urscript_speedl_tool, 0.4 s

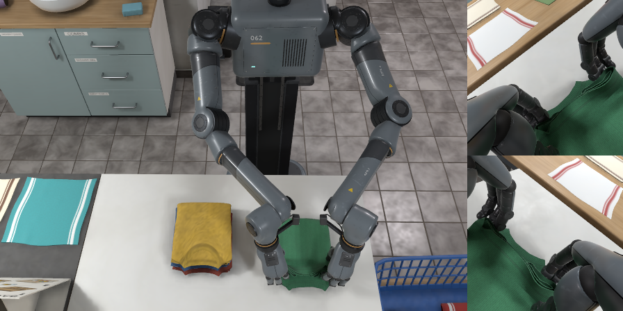R 97 1234 533, 11 93 36, 17 34 -93, 25, tips 17 26 124, 25 67 125, 6 67 125, -15 69 121. L 236 1230 527, -10 93 36, 21 -34 92, 26, tips 17 -26 123, 25 -68 125, 6 -69 124, -14 -68 121. Base. Camera 1284, -2 80 60, 100 3 0

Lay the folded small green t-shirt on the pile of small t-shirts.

speedl(in_tool([-0.001, 0.007, -0.011, 0.00, 0.00, 0.00]), a=5) # right
rq_move(156) # right
set_thumb([0.000, 0.004, 0.000]) # right
set_index([-0.001, -0.002, 0.002]) # right
set_middle([0.000, 0.007, 0.000]) # right
set_ring([-0.001, 0.006, -0.002]) # right
speedl(in_tool([0.001, -0.007, -0.009, 0.00, 0.00, 0.00]), a=5) # left
rq_move(156) # left
set_thumb([0.000, -0.006, 0.000]) # left
set_index([-0.001, 0.005, 0.001]) # left
set_middle([0.000, 0.000, 0.000]) # left
set_ring([0.000, 0.000, 0.000]) # left
set_base([0.000, 0.000, 0.000])
